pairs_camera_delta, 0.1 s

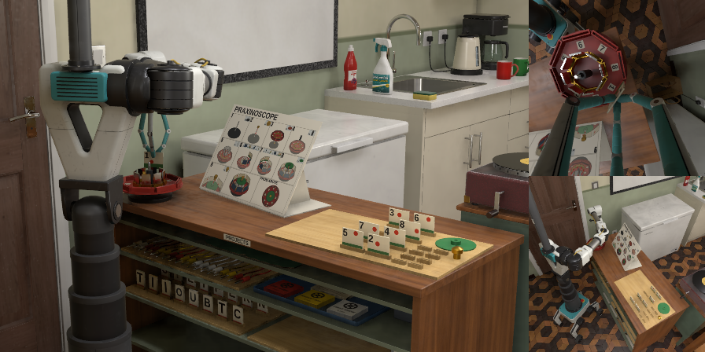R -356 -72 2721, 0 98 19, 5 -19 98, 0, tips 0 -8 199, 4 3 198, -4 3 199. Base. Camera 1543, 0 -97 -25

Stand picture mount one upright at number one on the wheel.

position x=+4 y=+8 z=+2 rotation rx=+0.5 ry=+1.7 rz=-2.6 grip=+3 thumb thumb_x=+0 thumb_y=+11 thumb_z=-3 index index_x=-13 index_y=-8 index_z=-6 middle middle_x=+14 middle_y=-9 middle_z=-7 | base forward=+0 left=+0 turn_left=+0.0
